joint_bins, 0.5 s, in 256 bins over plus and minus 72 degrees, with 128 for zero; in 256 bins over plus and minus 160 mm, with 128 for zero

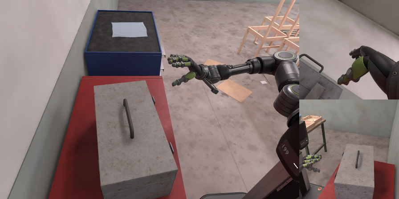R joints 88 120 79 124 -117 37 23, 455 -315 1143, 93 30 -23, 22 6 97, 83, tips 16 -2 113, 25 99 110, 7 102 115, -11 102 110, -29 97 91. Torso joints 773. Camera 619 286 1585, -9 -72 -69, -100 8 5

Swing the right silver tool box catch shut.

done
